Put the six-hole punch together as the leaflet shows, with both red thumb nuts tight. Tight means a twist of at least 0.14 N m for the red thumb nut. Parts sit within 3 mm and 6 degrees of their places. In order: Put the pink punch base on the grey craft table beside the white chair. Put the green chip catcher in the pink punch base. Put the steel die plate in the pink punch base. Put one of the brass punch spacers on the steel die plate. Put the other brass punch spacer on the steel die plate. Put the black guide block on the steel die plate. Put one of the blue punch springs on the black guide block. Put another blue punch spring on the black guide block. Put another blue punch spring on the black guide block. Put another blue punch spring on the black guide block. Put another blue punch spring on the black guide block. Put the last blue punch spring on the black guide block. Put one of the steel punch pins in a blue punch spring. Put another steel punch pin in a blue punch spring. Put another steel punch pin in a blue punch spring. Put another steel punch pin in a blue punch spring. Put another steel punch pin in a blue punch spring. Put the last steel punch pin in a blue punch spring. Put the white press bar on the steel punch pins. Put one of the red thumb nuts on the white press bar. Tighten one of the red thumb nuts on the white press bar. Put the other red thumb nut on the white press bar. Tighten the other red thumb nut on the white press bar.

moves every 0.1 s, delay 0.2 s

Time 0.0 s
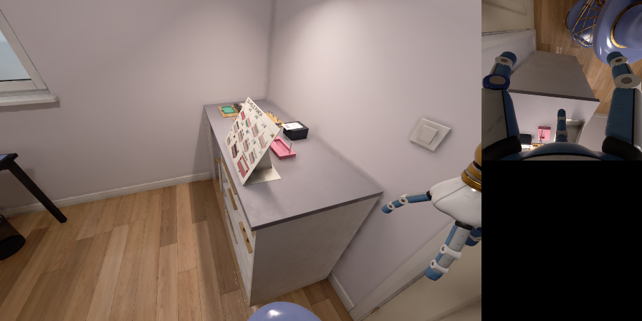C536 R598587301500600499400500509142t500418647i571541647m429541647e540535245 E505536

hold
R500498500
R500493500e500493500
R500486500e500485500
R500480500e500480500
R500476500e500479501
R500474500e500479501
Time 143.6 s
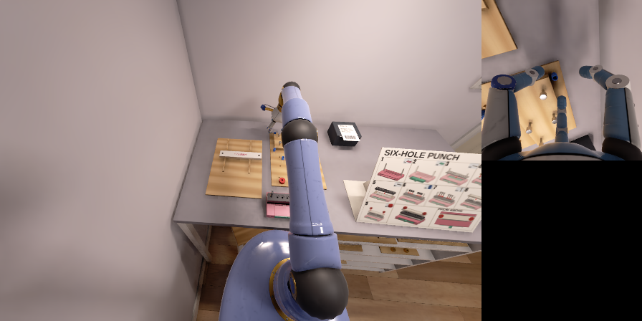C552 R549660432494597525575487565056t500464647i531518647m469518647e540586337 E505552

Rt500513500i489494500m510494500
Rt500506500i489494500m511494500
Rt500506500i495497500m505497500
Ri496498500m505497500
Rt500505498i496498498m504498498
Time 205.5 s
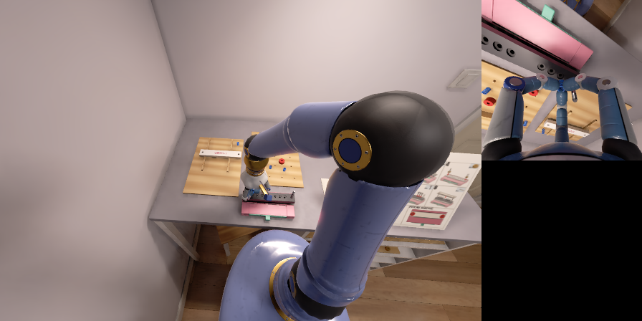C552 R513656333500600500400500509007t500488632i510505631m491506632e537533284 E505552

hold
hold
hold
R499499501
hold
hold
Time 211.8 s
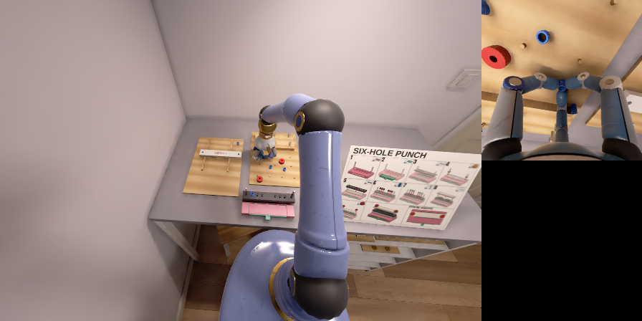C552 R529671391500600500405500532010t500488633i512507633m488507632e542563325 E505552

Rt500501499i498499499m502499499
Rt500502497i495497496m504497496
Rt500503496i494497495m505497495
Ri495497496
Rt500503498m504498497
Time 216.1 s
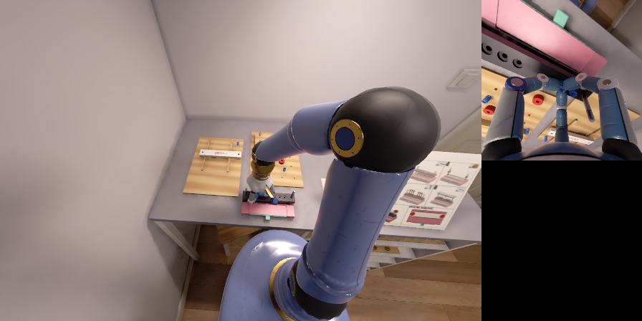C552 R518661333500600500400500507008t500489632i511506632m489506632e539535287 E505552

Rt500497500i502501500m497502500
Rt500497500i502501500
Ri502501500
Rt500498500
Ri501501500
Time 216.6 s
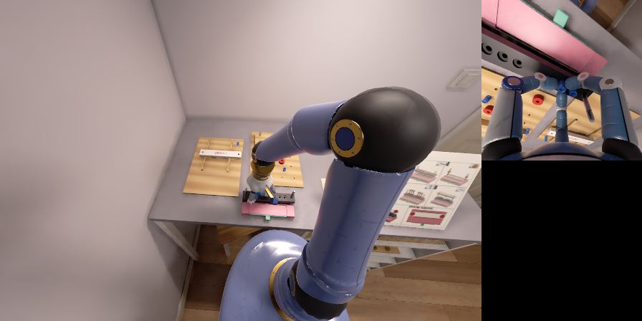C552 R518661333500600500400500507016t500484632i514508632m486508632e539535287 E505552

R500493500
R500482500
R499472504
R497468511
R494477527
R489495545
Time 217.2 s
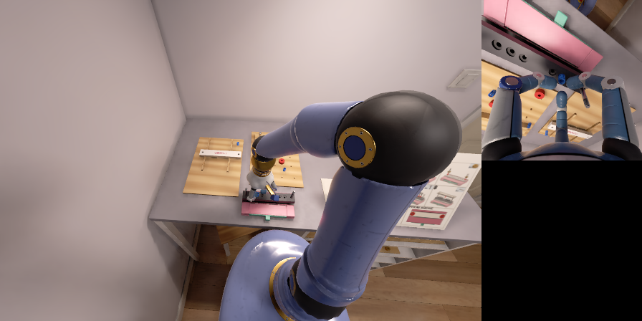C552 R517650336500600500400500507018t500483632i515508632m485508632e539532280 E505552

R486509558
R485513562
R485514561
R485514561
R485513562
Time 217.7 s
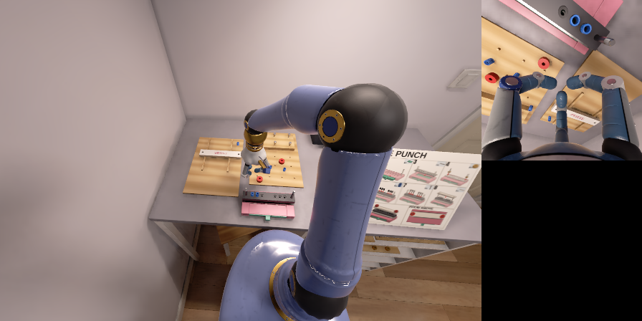C552 R511652361500600499400500507018t500483632i515508632m485508632e538543304 E505552

R485513561
R485513559
R485513557
R487512551
R489510544
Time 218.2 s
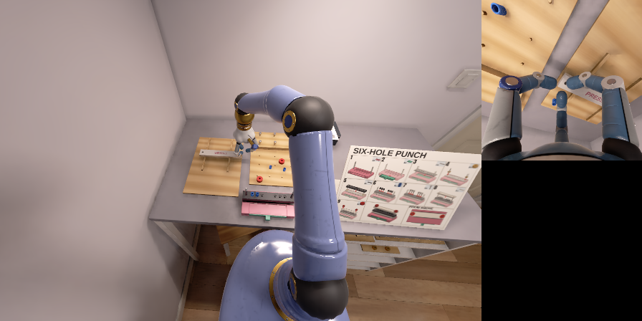C552 R504658393500600498400500507018t500483632i515508632m485508632e531567327 E505552

R492507533
R495505523
R496504514
R498502507
hold
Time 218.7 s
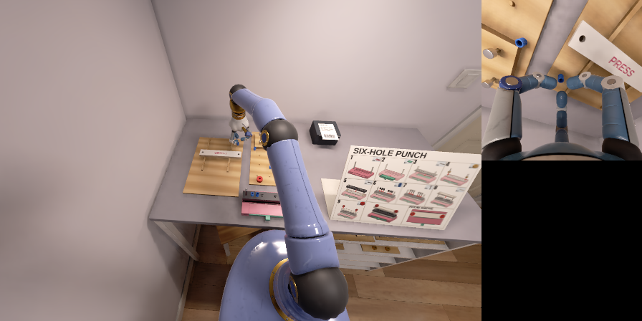C552 R499662412500600499400500508018t500483632i515508632m485508632e524588336 E505552

hold
hold
R500510501500500499500
R500519501
R499522501
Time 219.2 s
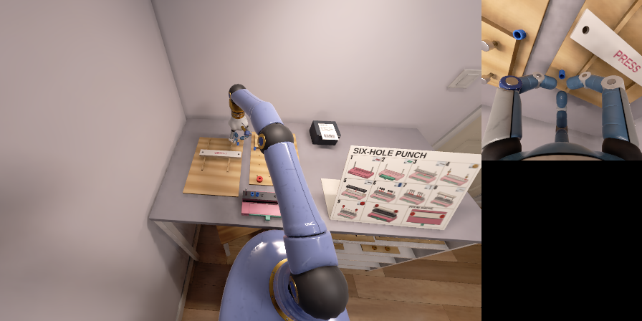C552 R499663413500600500400500508018t500483632i515508632m485508632e524590337 E505552

R500517500
R500510500
hold
hold
hold
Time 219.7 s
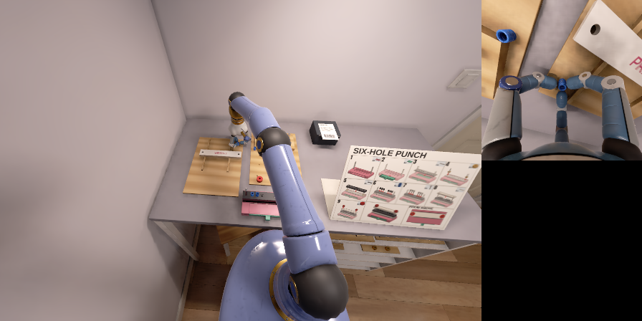C552 R499671413501600500400501508018t500483632i515508632m485508632e523594338 E505552

Rt500505500i496498500m504498500
hold
Rt500505500i496498500m504498500
Rt500504500i496497500m504498500
Rt500499500i500499500m500499500
Rt500501499i497498498m502498498
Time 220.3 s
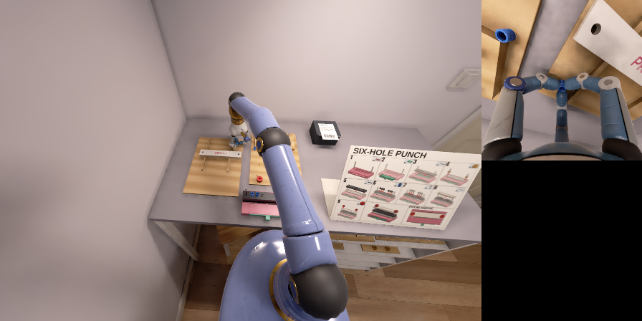C552 R499671413501600500400501507009t500488633i511507633m489507632e523593338 E505552

Rt500503497i495497495m505497496
hold
R500494499t500504498i495498497
R500484499
R503479490
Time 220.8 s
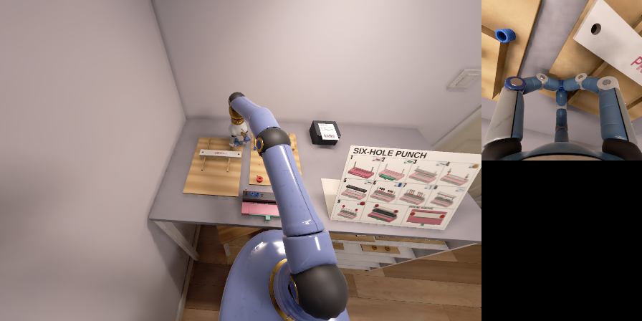C552 R499671413501600500400501507007t500488632i510506631m490505632e523593338 E505552

R509482473
R514486456
R517489446
R518490441
R519490441
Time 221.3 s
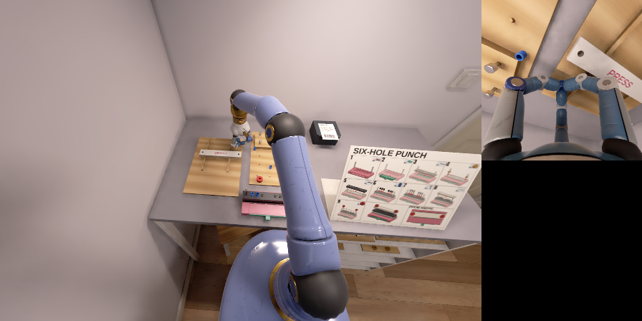C552 R503663400500600501400500507007t500489632i510506632m490506632e531567327 E505552

R519490440
R519490440
R518491441
R518491440
R518491441499500500500
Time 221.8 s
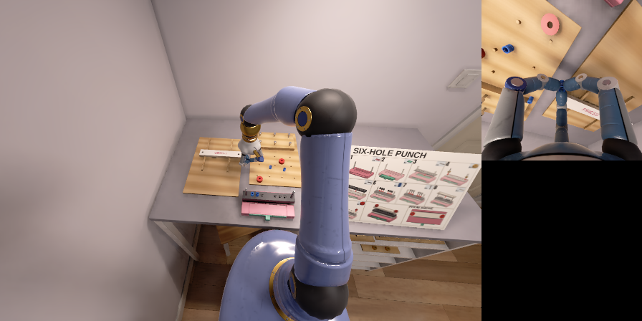C552 R512658368500600501400500507007t500489632i510506632m490506632e538544306 E505552

R517491445
R515493452
R512495460
R509499472
R505505485
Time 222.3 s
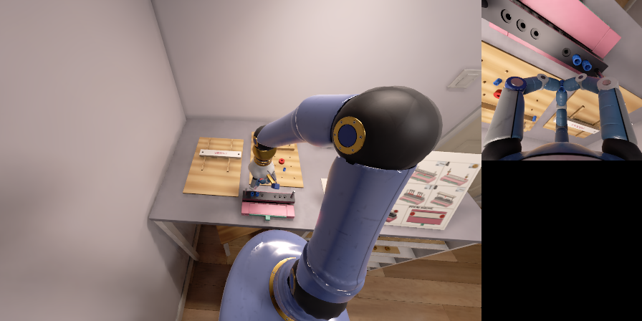C552 R521654339500600502400500507007t500489632i510506632m490506632e540533283 E505552

R502508494i496497498
hold
hold
hold
R500505500
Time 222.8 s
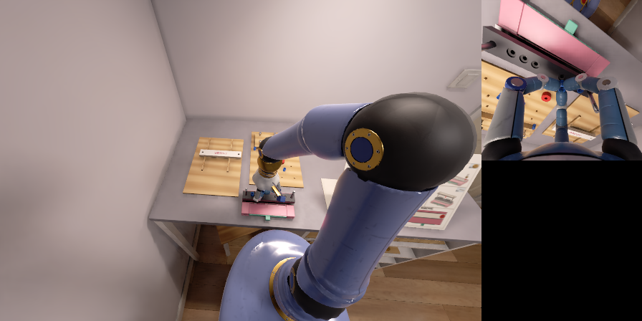C552 R523656333500600500400500507007t500489632i510506632m490506632e540533281 E505552

R500510500
R500510500
R500507500
R500505501
R499504501
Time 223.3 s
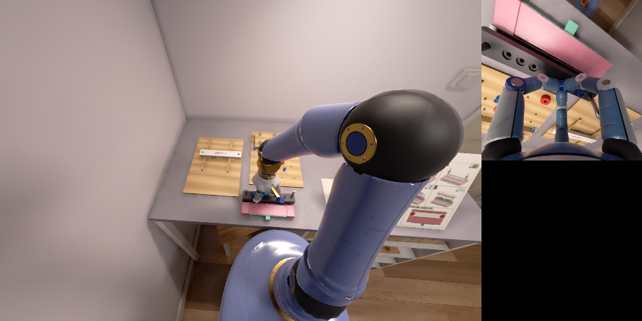C552 R523659333500600500400500507007t500489632i510506632m490506632e540534285 E505552

R500503500
R500502499
hold
hold
R500500501
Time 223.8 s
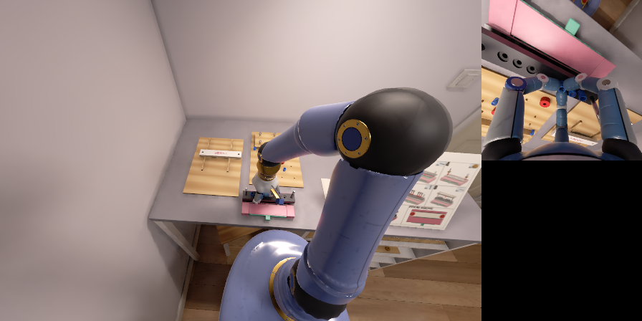C552 R522661333500600500400500507007t500489632i510506632m490506632e540534286 E505552

R501500502
R501500502
R502500501
R501500499
R501500498
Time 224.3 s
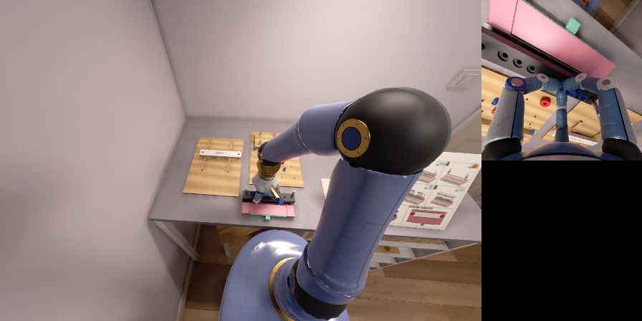C552 R523661334500600500400500507007t500489632i510506632m490506632e540534286 E505552

R499500497
R498500497
R498500499
R498500500
R499500502
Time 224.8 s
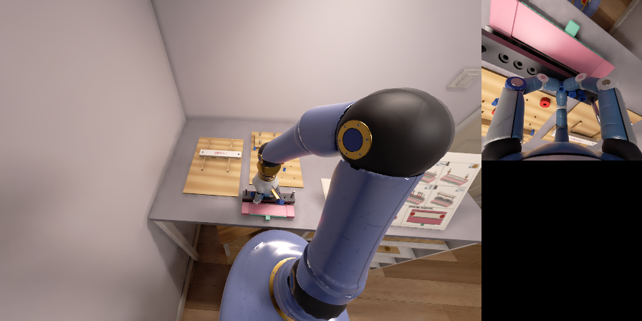C552 R523661332500600500400500507007t500489632i510506632m490506632e540534286 E505552

R500500503
hold
R501500499
R501501499
hold
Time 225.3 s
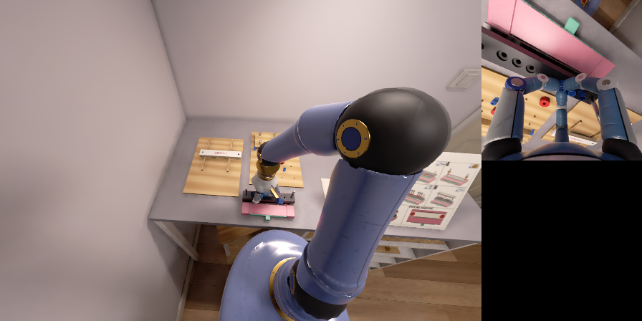C552 R522661333500600500400500507007t500489632i510506632m490506632e540534286 E505552

hold
hold
R500495500
R500489500
R500487499
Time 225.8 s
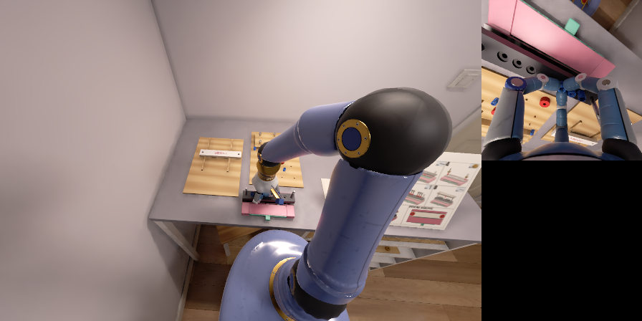C552 R522660333500600500400500507007t500489632i510506632m490506632e540534285 E505552

R500489500
hold
hold
hold
R501505500i495497496m504498498
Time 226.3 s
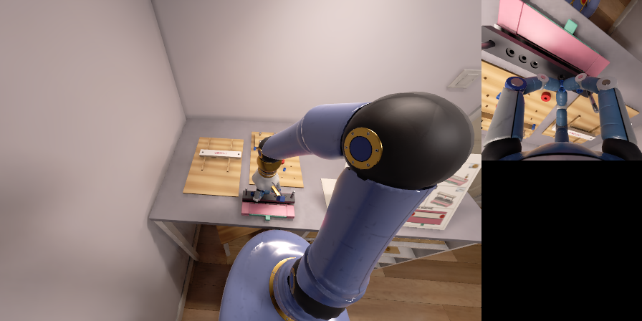C552 R522656333500600500400500507007t500489632i510506632m490506632e540533282 E505552

R501511501
R500511502
R500506501
R500502500
R500502499
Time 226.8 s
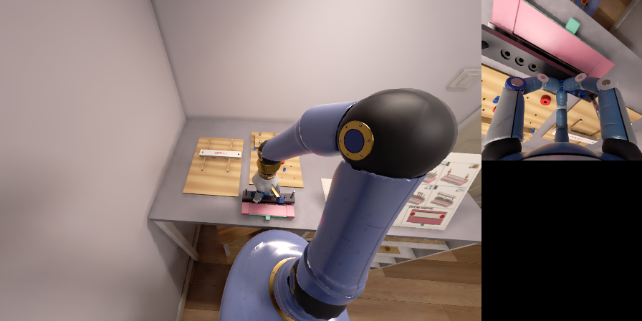C552 R523660333500600500400500507007t500489632i510506632m490506632e540534285 E505552

hold
hold
R500500501
R500500502
R501500502
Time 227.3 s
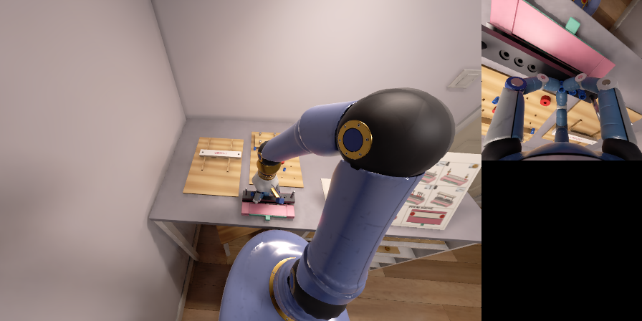C552 R523660334500600500400500507006t500489632i510506632m490506632e540534286 E505552

hold
R501500499
R501500497
R500501497
R498501497
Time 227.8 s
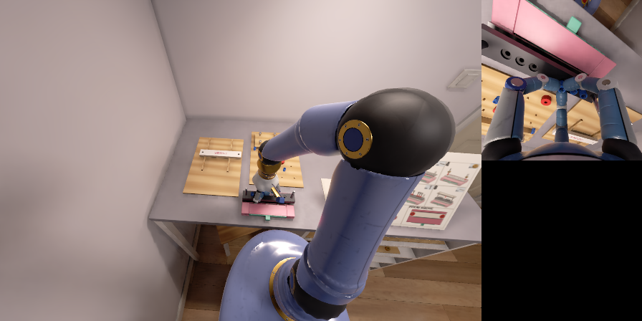C552 R523660333500600500400500507007t500489632i510506632m490506632e540534285 E505552

R498500498
R498500500
R499500502
R500500503
hold
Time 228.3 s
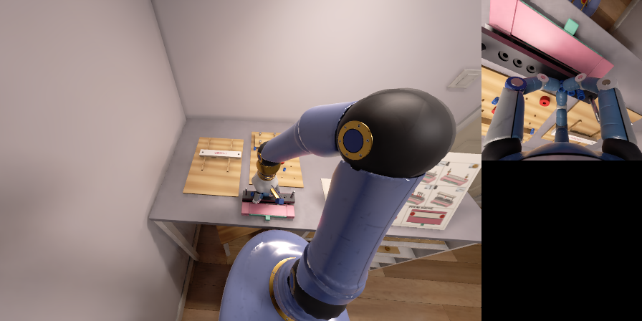C552 R522660333500600500400500507007t500489632i510506632m490506632e540534286 E505552

R501500500t500504497i496498497
hold
R501500500
hold
hold
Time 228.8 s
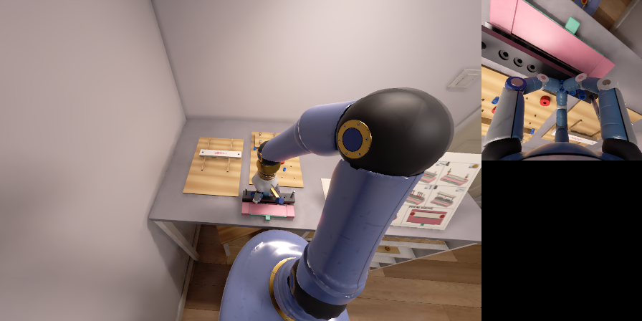C552 R523660333500600500400500507007t500489632i510506632m490506632e540534286 E505552

Rt500502499i497498499m504498498
Rt500501499i499499499m501499499
Rt500499500i501500500m499500500
Rt500499500i501501500m499501500
Rt500498500i501501500m498501500
Rt500498500i502501500m498501500
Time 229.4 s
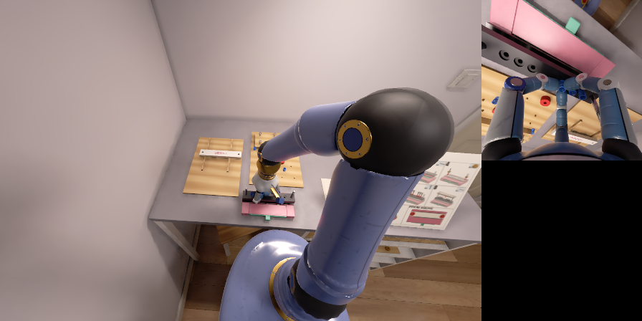C552 R523660333500600500400500507009t500488632i511506632m488507633e540534286 E505552

Rt500497500i503501500m498501500
Rt500497500i502501500m498501500
hold
Ri501501500
R500499500
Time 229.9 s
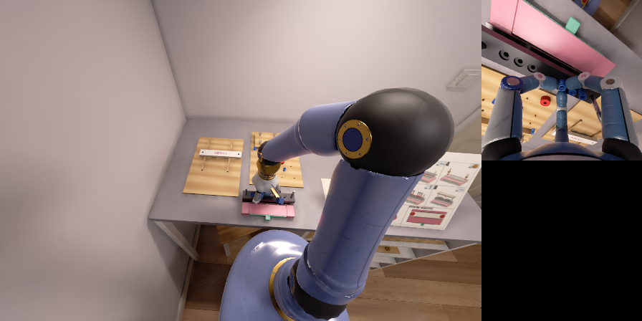C552 R523660333500600500400500507016t500484632i514508632m486508633e540534286 E505552

R501493502500501500500
R503487507500503501500t500499501
R507490522500513501500
R512499537499524500500
R516506549499531500500
R518508553500534500500
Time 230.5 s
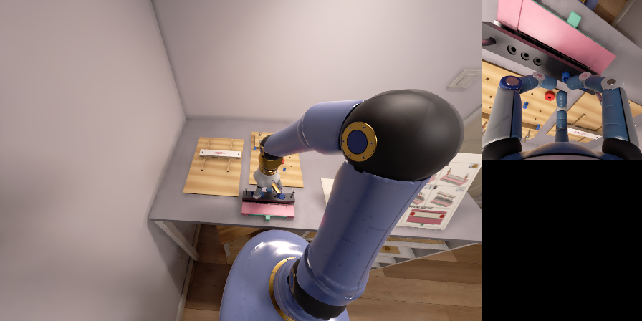C551 R525656340499600500402499520017t500483633i515509632m486508633e541535289 E505552

R517508551501532499500
R515508546501529499500
R513507540501525499500
R511506533501521500500
R508504524501515500500
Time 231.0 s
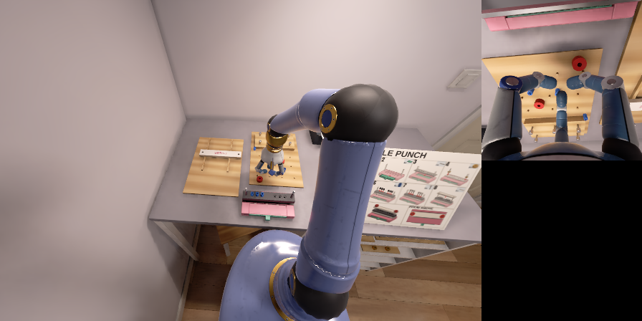C552 R534661366500600499429501570017t500483633i515509632m486508633e543545307 E505552

R506502516501510500500
R503501508501505500500
R501500503501502500500
hold
hold
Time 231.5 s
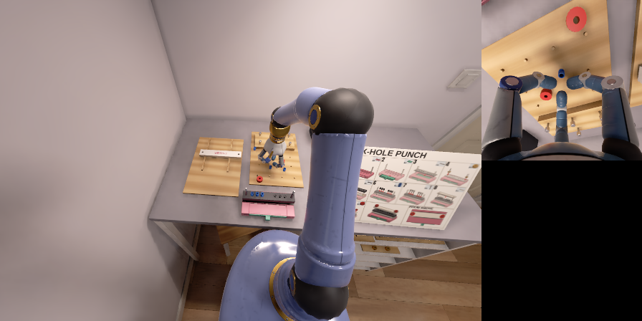C552 R537662375500600499445500584017t500483633i515509632m486508633e543549312 E505552

R500506499500505500500
R500512498500510500500
R500515499500509499500
R500515499500505500500
R500514499500502500500
